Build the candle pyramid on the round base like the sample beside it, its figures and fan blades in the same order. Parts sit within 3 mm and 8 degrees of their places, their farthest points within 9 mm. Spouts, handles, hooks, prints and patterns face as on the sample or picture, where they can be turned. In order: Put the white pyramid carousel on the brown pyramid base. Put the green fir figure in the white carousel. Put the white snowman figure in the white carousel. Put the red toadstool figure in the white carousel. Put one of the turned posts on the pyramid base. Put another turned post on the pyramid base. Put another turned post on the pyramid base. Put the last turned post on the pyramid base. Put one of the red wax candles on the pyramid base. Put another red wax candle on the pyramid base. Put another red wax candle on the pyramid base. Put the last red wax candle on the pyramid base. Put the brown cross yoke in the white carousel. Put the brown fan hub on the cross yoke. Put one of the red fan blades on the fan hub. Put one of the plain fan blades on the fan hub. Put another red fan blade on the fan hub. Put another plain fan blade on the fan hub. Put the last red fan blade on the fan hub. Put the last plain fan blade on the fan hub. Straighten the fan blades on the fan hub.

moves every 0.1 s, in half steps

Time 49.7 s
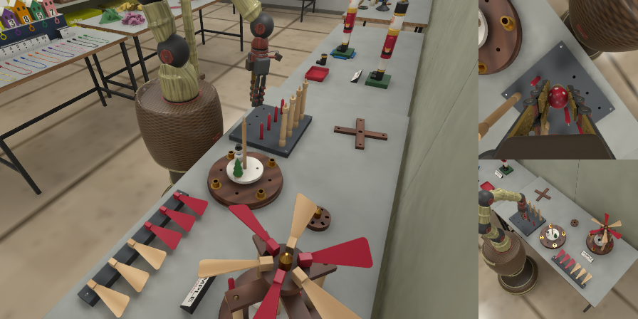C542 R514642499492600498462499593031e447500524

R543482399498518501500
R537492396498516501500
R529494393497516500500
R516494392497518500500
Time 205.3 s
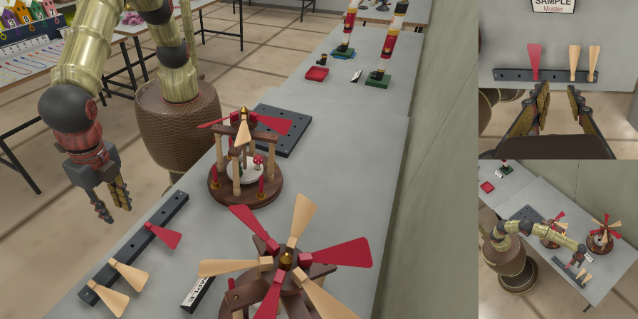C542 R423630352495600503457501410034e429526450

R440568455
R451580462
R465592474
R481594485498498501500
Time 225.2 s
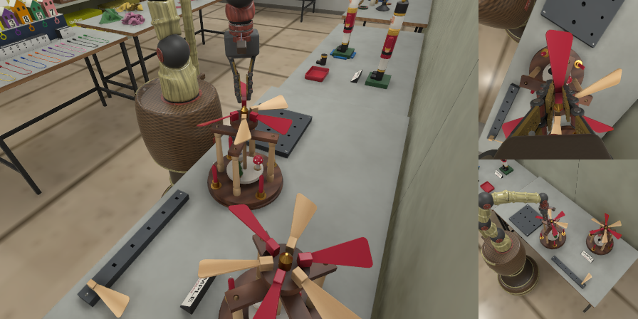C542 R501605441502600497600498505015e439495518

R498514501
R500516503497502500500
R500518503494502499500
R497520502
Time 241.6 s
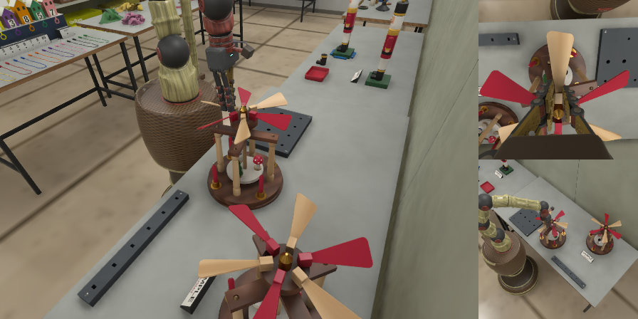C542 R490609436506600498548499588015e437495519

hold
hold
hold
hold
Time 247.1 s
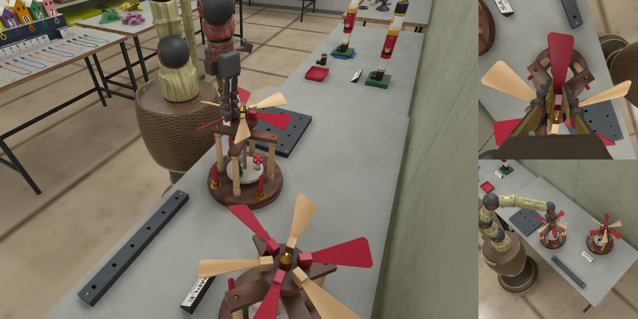C542 R490609424505600498438505578015e441497510

R497498502500504500500
R498498504500512500500
R498498504500514500500
hold
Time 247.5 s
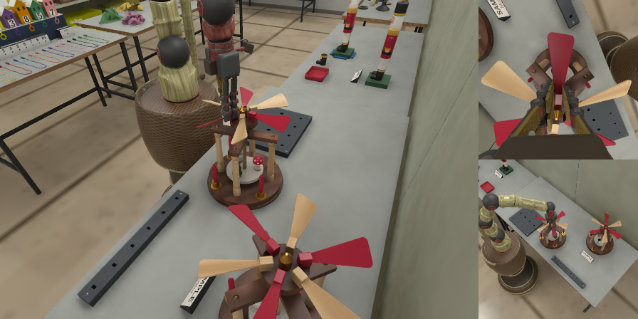C542 R489609424504600498443504582015e441497510

R500498503499502498500
hold
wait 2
R500498500
R500496497
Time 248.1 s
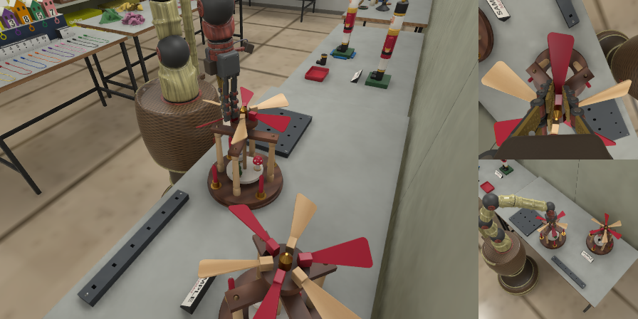C542 R489609424504600498444504583015e441497510

R500496497
R500496497
hold
hold
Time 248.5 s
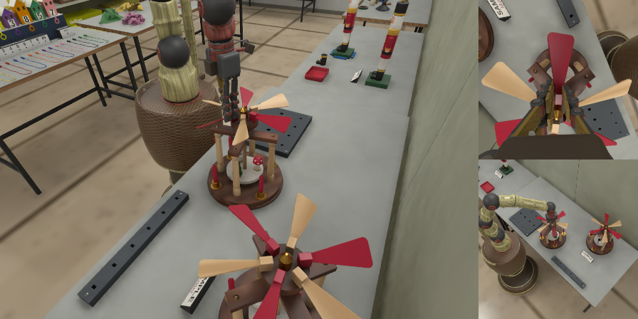C542 R490609423504600498444504583015e442497509

R498498504
R496498508
hold
hold
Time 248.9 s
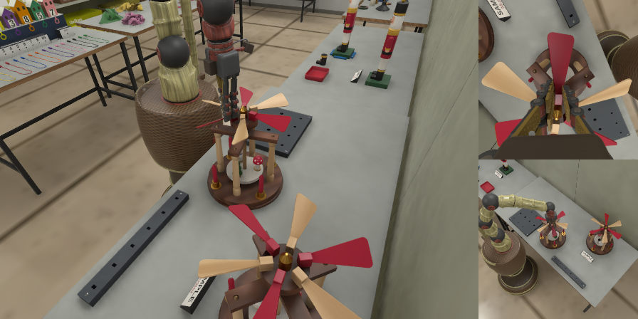C542 R489609424505600497444505583015e441497510

hold
hold
R500496500
R500496497
R500496497
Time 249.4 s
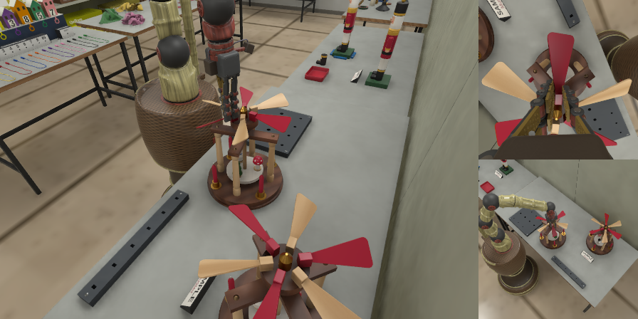C542 R490609423504600498444504583015e441497509

R500496497
hold
hold
hold
R498498504
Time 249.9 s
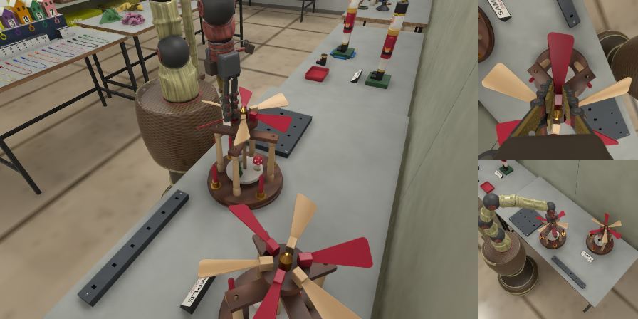C542 R490609423504600498444504583015e442497509

R496498508
R494498509
hold
hold
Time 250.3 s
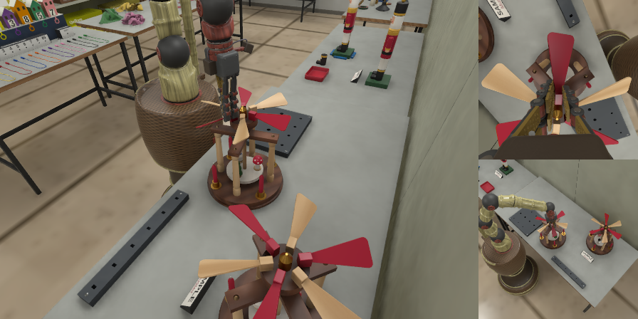C542 R489609424505600497444505583015e441497510

hold
R500496500
R502496499
R502496496
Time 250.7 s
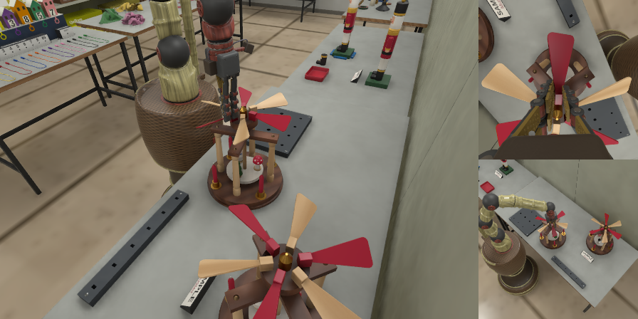C542 R490609423505600498444505583015e441497510

R502496496
R500496497
hold
R496498505
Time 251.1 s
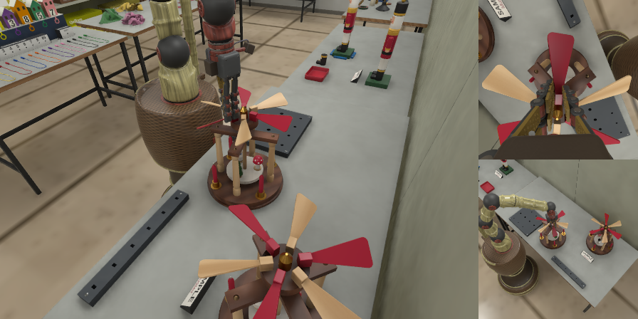C542 R490609423504600498444504583015e442497509

R496498511
R496498511
hold
hold
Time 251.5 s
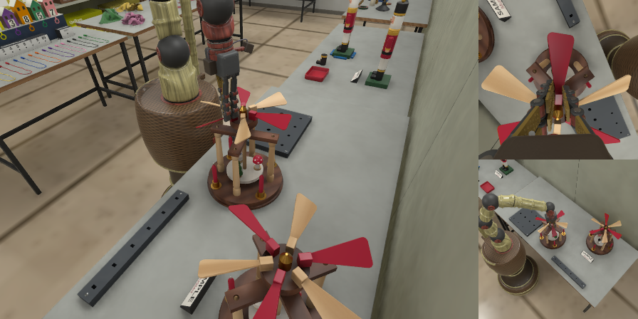C542 R489609424505600497444505583015e441497510

hold
R497498502500500500510
R497498502500500500507
hold
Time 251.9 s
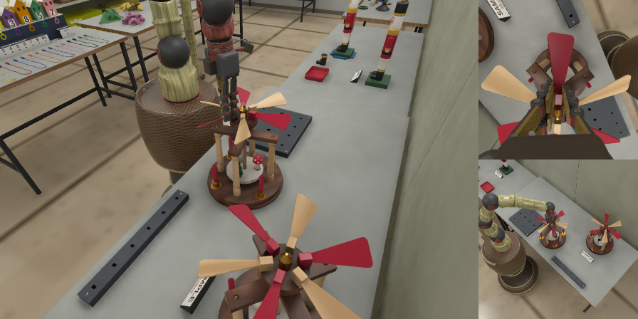C542 R489609424505600497444505583015e441497510

hold
hold
hold
R500496503
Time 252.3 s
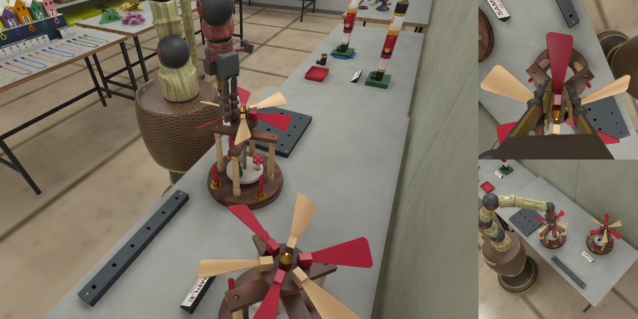C542 R489609424505600497444505583022e441497510

hold
R500488503
R498474501
R497464502500500500521
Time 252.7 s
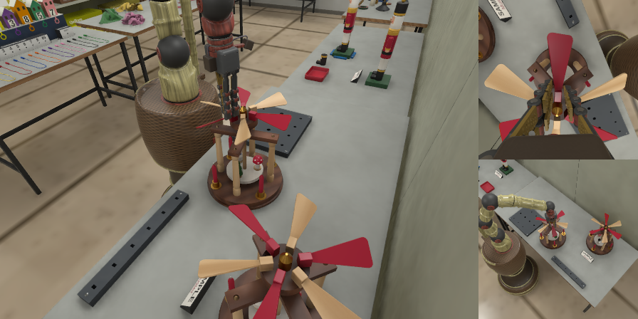C542 R489606424505600497444505583022e441496511

R497464502
R512474509501502502500
R537486519502508503500
R552496528504512505500
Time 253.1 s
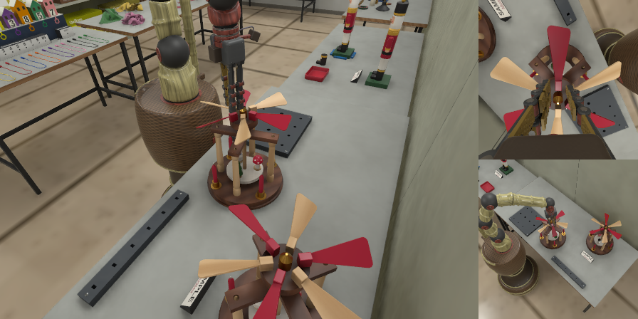C542 R494602426503600499447503585034e441496512

R552498528502512506500
R535506523502508503500
R514520512
R500526503
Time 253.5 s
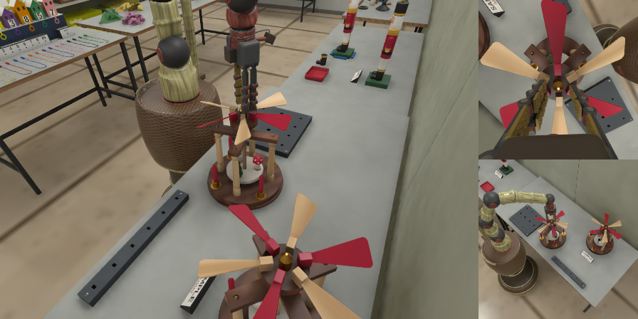C542 R501605430500600500451500587043e444496510

R496520501502500499500
R497514502
R496520505501500502500
R495522504502502503500
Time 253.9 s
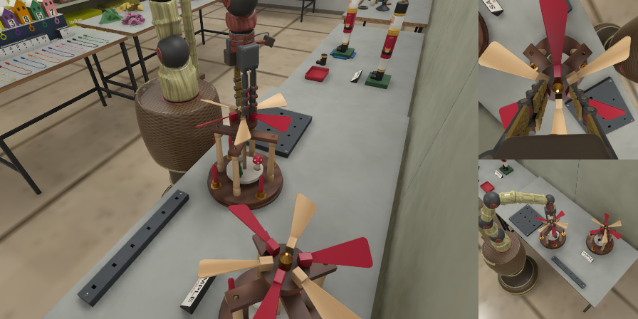C542 R501606430501600500452501587043e445497509

R495524504502504503500
R497524502503506500500
R495522504
hold
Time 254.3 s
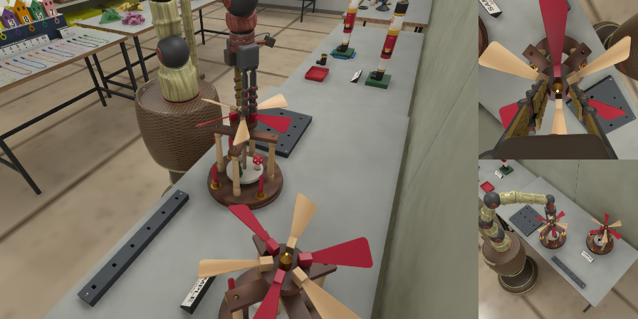C542 R501606430501600500454500589043e445497509

hold
R495514504501500502500
R494504502
R496494501
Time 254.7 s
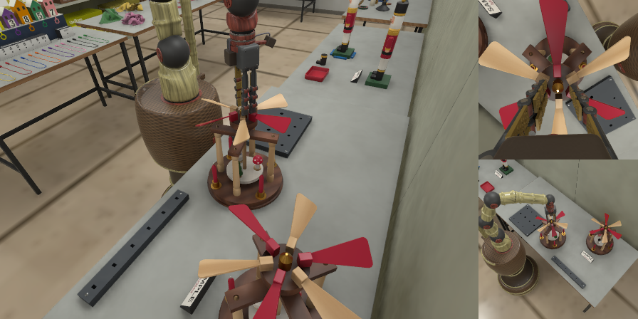C542 R501606430500600500454500589043e445497509

R496482501500500500537
R496460501
R495440504
R498428504
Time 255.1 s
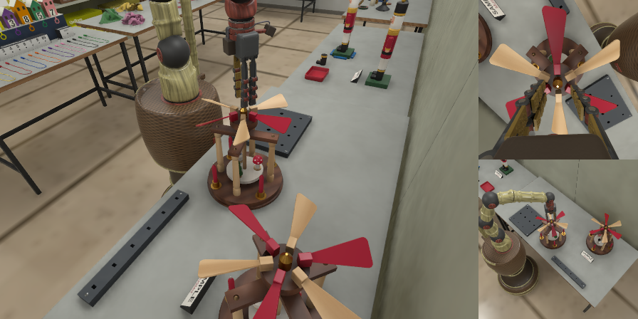C542 R501597430500600500454500589051e443496511

R500424503
R498432501
R498446501
R498470501
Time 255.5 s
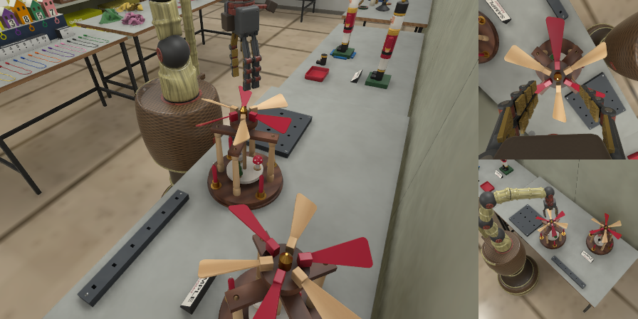C542 R501584430500600500454500589080e441494514

R498490501
hold
hold
hold
